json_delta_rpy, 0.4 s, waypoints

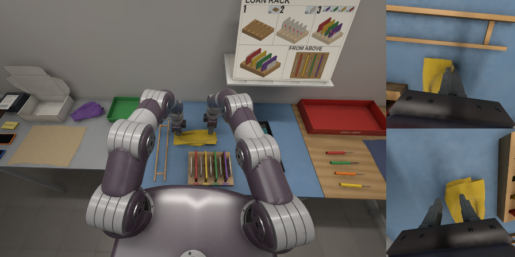R 551 -53 846, -7 0 -100, -100 0 7, 43. L 520 131 825, -4 0 -100, 100 -1 -4, 3. Base. Head 5 57. Camera 14 6 1678, 54 4 -84, 8 -100 0

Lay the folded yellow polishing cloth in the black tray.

{"right": {"position": {"x": 0.9, "y": -2.1, "z": -29.6}, "rotation": {"roll": -0.1, "pitch": 0.6, "yaw": 0.0}, "grip": 0.47}, "left": {"position": {"x": -0.1, "y": 0.0, "z": -0.3}, "grip": 0.00}, "base": {"forward": 0.1, "left": 0.0, "turn_left": 0.0}, "head": {"pan": 0.1, "tilt": 0.0}}
